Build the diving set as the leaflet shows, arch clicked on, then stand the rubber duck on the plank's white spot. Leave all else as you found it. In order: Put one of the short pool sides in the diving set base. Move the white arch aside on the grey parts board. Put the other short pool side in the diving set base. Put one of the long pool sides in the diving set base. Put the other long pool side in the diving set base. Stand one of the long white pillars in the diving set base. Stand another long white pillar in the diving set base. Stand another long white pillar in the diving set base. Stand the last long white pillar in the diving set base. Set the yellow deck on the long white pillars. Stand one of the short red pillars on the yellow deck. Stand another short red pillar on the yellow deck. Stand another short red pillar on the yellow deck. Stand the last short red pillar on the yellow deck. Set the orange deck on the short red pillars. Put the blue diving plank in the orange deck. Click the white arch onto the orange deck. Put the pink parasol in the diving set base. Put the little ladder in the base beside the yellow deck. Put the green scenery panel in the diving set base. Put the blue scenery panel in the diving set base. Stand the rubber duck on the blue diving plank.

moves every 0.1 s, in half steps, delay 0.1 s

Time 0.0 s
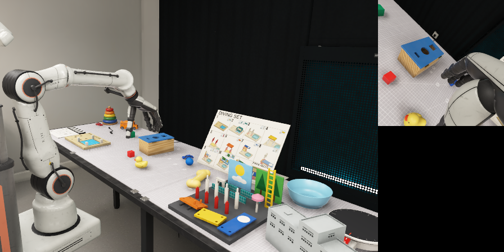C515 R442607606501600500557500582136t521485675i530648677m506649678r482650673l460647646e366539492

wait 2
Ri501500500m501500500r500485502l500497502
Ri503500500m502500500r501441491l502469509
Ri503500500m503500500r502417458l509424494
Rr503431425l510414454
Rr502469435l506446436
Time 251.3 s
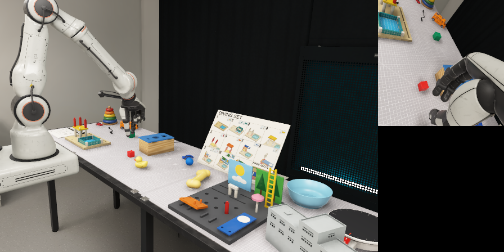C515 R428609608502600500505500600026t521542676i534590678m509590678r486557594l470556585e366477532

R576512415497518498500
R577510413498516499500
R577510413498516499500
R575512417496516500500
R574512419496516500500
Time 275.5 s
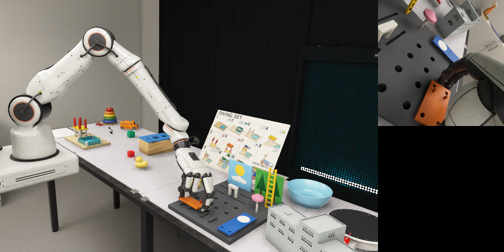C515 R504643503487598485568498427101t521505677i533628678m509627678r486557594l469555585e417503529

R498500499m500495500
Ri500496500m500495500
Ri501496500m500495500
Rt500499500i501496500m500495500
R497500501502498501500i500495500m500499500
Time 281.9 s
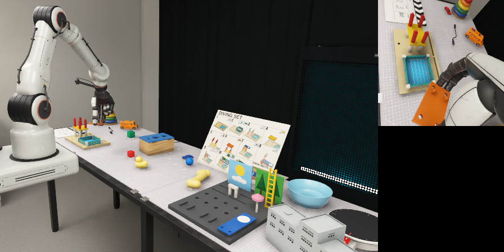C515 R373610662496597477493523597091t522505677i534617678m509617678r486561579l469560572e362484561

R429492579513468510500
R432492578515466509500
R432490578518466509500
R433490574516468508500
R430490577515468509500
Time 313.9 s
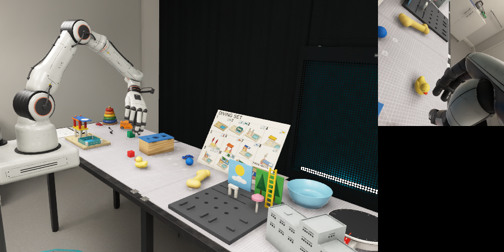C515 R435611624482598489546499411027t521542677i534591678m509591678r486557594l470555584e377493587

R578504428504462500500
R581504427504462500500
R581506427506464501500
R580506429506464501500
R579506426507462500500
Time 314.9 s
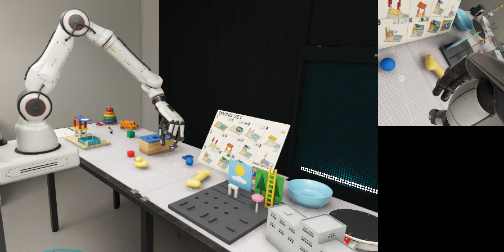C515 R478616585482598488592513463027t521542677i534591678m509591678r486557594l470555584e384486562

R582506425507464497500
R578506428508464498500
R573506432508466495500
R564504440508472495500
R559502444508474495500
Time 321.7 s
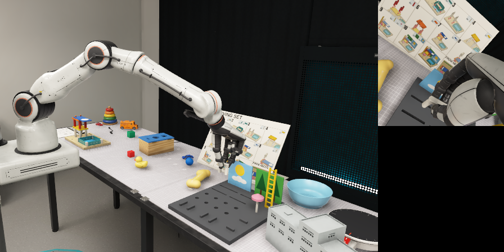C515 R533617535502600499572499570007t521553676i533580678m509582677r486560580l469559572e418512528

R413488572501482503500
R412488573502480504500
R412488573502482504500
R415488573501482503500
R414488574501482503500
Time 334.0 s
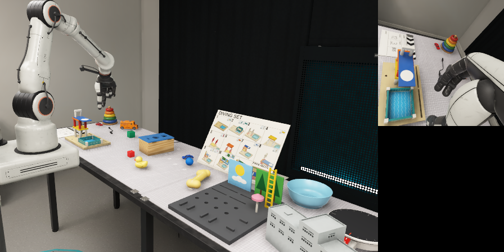C515 R377589676491600497487502599054t521529677i534604678m509604678r486558594l470556584e356478561

R592502424494530499500
R589502425494530499500
R589504425496530500500
R586506426494530499500
R587506424494530499500
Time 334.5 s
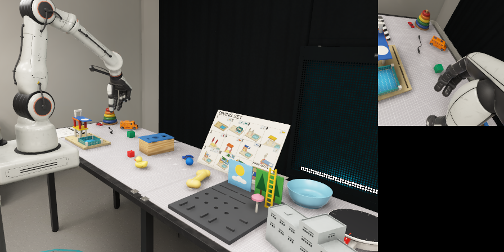C515 R400590657489599497516505599054t521529677i534604678m509604678r486558594l470556584e354476551

R587506424494530499500
R587506424495530497500
R584506425495530497500
R584508422495530497500
R584508422495530497500
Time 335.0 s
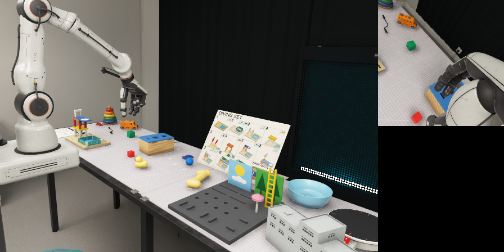C515 R424591636488599498543507590054t521529677i534604678m509604678r486558594l470556584e353476547

R587510421493532496500
R584510422493532496500
R584510422495532497500
R582510421496532495500
R583510419494532494500
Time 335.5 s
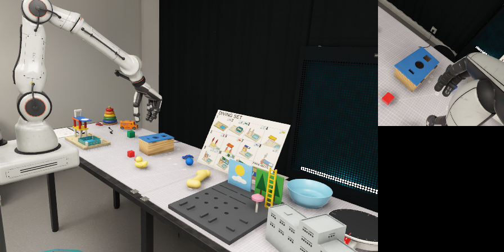C515 R446593616488599499568509573054t521529677i534604678m509604678r486558594l470556584e356476546

R581510423494532494500
R584510422494532494500
R583512419495532497500
R579512422496532495500
R579512422496532495500
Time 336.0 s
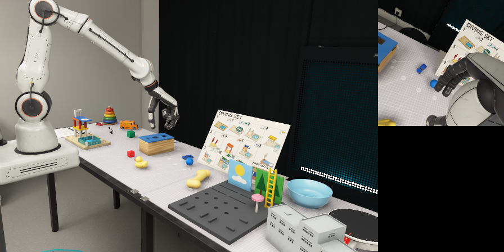C515 R469596594490599500587509549054t521529677i534604678m509604678r486558594l470556584e365477547

R579512419496532495500
R580514417496532495500
R579514419497532493500
R579514419497530493500
R577514418499530495500
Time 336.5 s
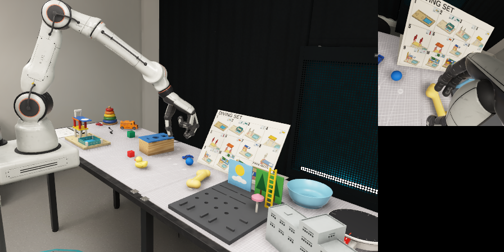C515 R491600573492600501598507521054t521529677i534604678m509604678r486558594l470556584e377480546

R578516416499532495500
R574516418499532495500
R575516417499532495500
R576516415500532493500
R573518416500532493500
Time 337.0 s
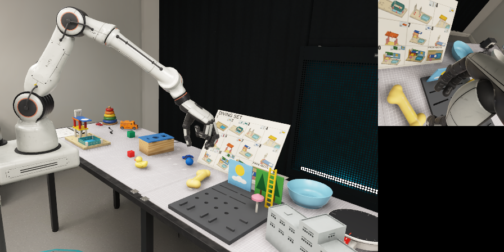C515 R512604551495600504600505492054t521529677i534604678m509604678r486558594l470556584e392487543

R572518415501532494500
R572520415501532494500
R569520415502532492500
R569522415502532492500
R567520414502532492500
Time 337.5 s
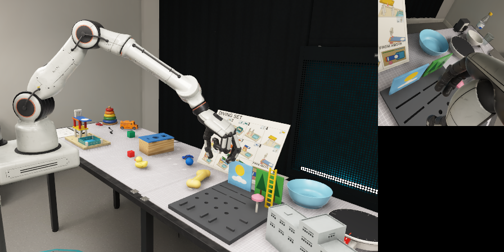C515 R532609529500600509593503463054t521529677i534604678m509604678r486558594l470556584e407498537

R567522414502532492500
R567522414503532490500
R568522413503532490500
R565522418502532492500
R556526429501528494500
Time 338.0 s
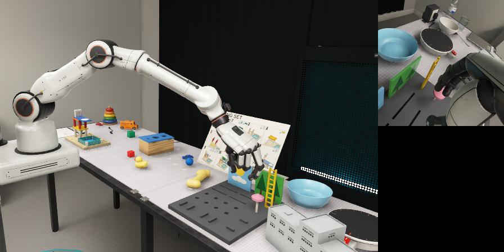C515 R552615506509599513578501438054t521529677i534604678m509604678r486558594l470556584e421516530

R542532448501520494500
R523534469499512495500
R507534488
R500522500
hold
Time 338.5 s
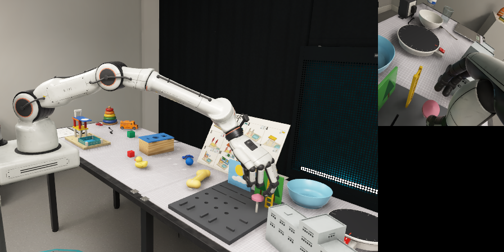C515 R562623494513598513567501426054t521529677i534604678m509604678r486558594l470556584e429533526

hold
hold
hold
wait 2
R496498502
hold
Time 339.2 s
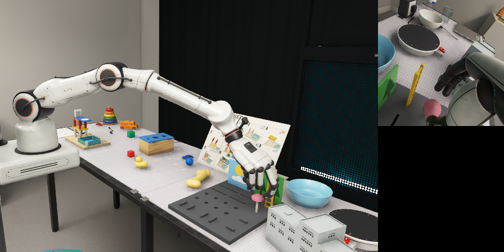C515 R562625494514598512567499426054t521529677i534604678m509604678r486558594l470556584e429533526

hold
hold
R496504502
R498514503500498500500
R498520503
R499520502
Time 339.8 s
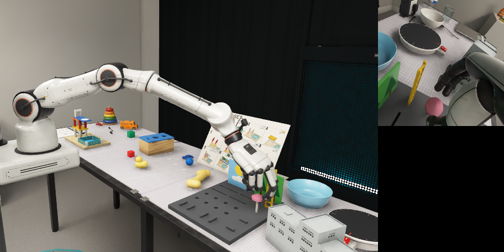C515 R562627495514598512568500427054t521529677i534604678m509604678r486558594l470556584e429533526

R497522501
R497520501
R497508501499500497500
hold
hold
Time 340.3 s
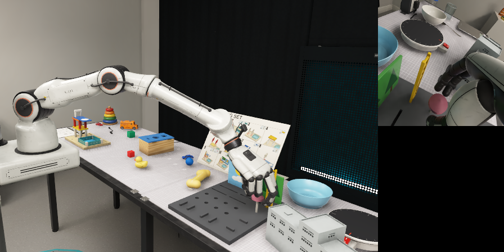C515 R562632495514598512568499427054t521529677i534604678m509604678r486558594l470556584e430536526

Rt500504500i500497500m500498500
Rt500506500i500494500m500496500
Rt500506500m500496500
Rt500504500i500494500m500496500
Rt500504500i500494500m500496500
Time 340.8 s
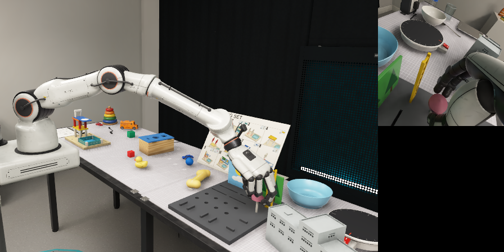C515 R562632495514598512568499427043t522535677i534598678m509600678r486558594l470556584e430535526

Ri500494500m500496500
Rt500504500i500494500m500496500
Rt500501500i500498500m500501500
Rt500505499i499498499m500499500r500500499
Rt501509498i499497499m500498499r500500496l500500496
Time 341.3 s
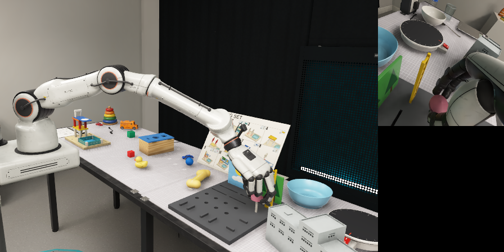C515 R562632495514598512568499427038t521536677i534593679m509597678r486558594l470556584e430535526

Rt501511497i499495498m500496498l501500496
R497486501t501509498m500496499r500500496l501501496
R497472501t501510498i499493498m500495499r500500496l501501496
R498466499r500501496
R496472500r500501496l500501497
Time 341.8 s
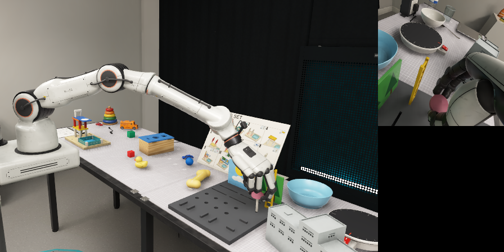C515 R562628495515598512568499427035t521538676i534593678m509597678r486557587l470557578e430534527

R496484500i499494499r500501496l500501497
hold
R497498501r500501496l500501497
hold
R497494501
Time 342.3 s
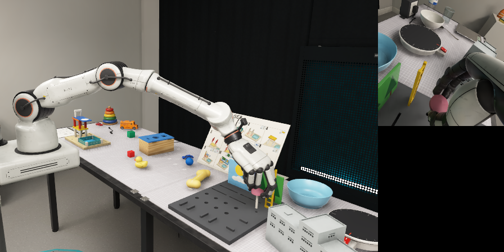C515 R562626495514598512568499427035t521538676i534593678m509596678r486559582l469558574e429532527

R498478499r499502498l500501499
R496458502
R484436511
R467426527
R448446548
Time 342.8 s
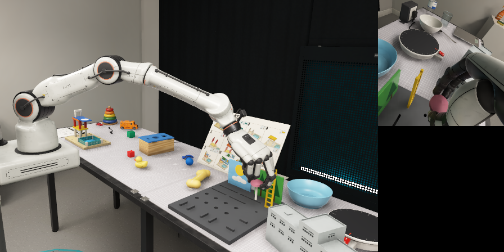C515 R560616497515598512568498427035t521538676i534593678m509596678r485561580l469560572e427527527

R431478566
R421496578
R418498579
R415500580
R416500578500500504500
